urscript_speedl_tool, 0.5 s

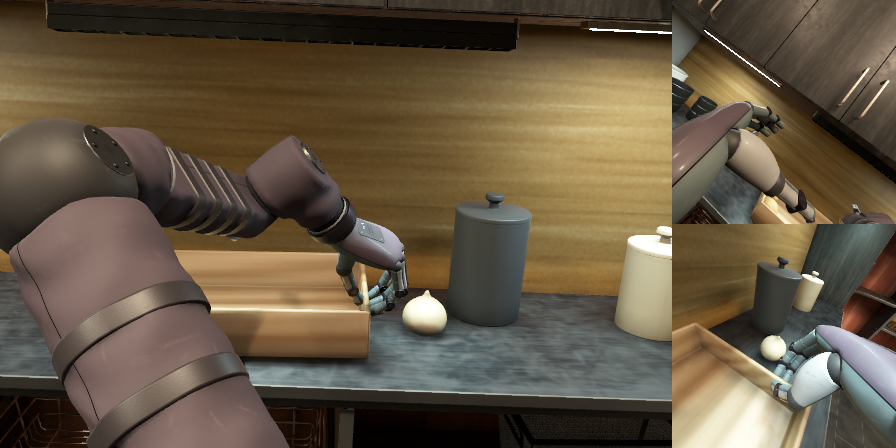R 56 354 866, 0 94 35, 98 -8 20, 2, tips 16 36 139, 21 54 140, 4 51 141, -13 48 135, -27 51 121. L -391 121 564, 64 4 76, 71 34 -62, 114, tips 15 24 137, 21 -109 141, 4 -109 141, -13 -110 136, -28 -111 118. Camera 433, 1 28 96, 100 -4 0

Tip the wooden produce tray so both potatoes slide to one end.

speedl(in_tool([-0.015, 0.003, 0.032, 0.07, 0.02, 0.04]), a=5) # right
rq_move(255) # right
set_thumb([-0.002, 0.000, 0.000]) # right
set_index([0.000, 0.000, 0.000]) # right
set_middle([0.000, 0.000, 0.000]) # right
set_ring([-0.001, 0.001, 0.002]) # right
set_little([0.000, 0.000, 0.000]) # right
speedl(in_tool([0.001, 0.001, -0.001, 0.00, 0.00, 0.00]), a=5) # left
rq_move(0) # left
set_thumb([0.000, 0.000, 0.000]) # left
set_index([0.000, 0.000, 0.000]) # left
set_middle([0.000, 0.000, 0.000]) # left
set_ring([0.000, 0.000, 0.000]) # left
set_little([0.000, 0.000, 0.000]) # left
